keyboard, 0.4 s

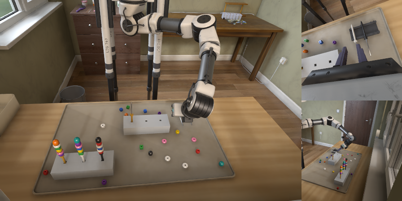R 151 519 555, -8 76 64, 100 5 7, 28. Base. Camera 1366, 3 63 77, 100 -5 0

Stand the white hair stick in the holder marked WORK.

> d13 f11 w9 i4 q2 l2
